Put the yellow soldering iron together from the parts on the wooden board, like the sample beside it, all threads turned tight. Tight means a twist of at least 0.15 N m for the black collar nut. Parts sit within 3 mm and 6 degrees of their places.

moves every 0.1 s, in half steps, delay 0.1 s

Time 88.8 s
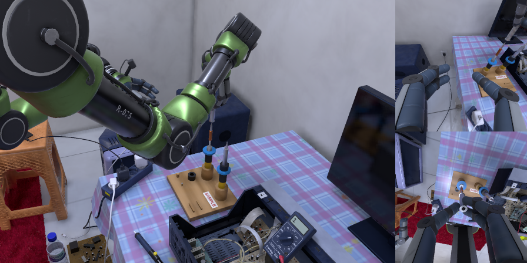C535 R517624465499600499570500429003t500490646i512510647m488509647e484600383 L470638492585550518521500402042t500530646i512471646m488471647e381623420

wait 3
R496500498
R496502498499500497500
R496506500
R496514500497500496500
R496524500
R496534498
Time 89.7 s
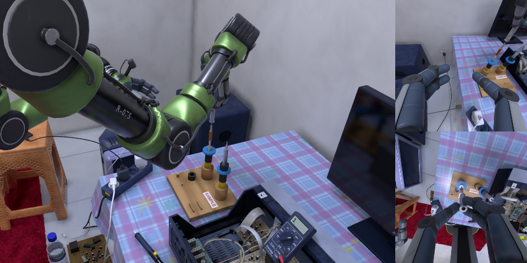C535 R516625465501600498570498429003t500490646i512510647m488509647e484600383 L470638492585550518521500402042t500530646i512471646m488471647e381623420

R497538496
R497538496
R499536497
R499534497
R499536497
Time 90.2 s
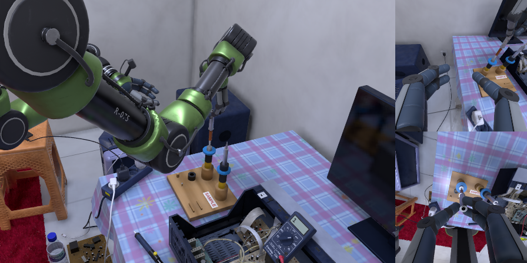C535 R516631465501600497570497429003t500490646i512510647m488509647e482602382 L470638492585550518521500402042t500530646i512471646m488471647e381623420

R499540497
R497544496
R499548497
R497548496
R497546496
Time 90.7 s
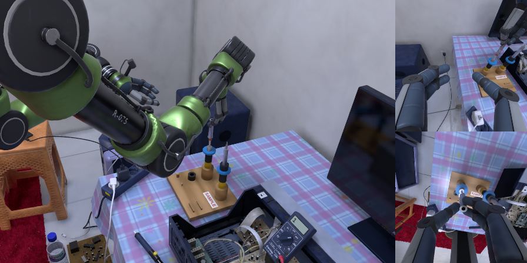C535 R516640465501600497570497429003t500490646i512510647m488509647e482603381 L470638492585550518521500402042t500530646i512471646m488471647e381623420

R499538497
R499532497
R499522497
hold
R499506497
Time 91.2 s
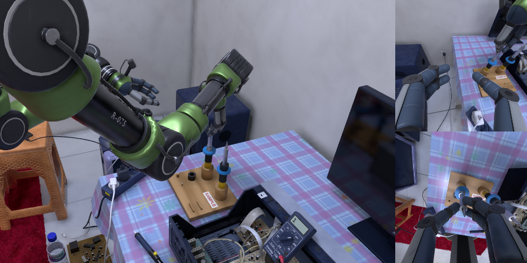C535 R516648465501600497570497429003t500490646i512510647m488509647e481604380 L470638492585550518521500402042t500530646i512471646m488471647e381623420

Rt500503499i500497499m500498499
Rt500501500i500499500m500499500
Rt500499500i500501500m500501500
Rt500498500i500502500m500502500
Rt500496500i500504500m500504500
Rt500495500i500505500m500505500
Rt500490500i500510500m500510500
Rt500492500i500506500m500508500
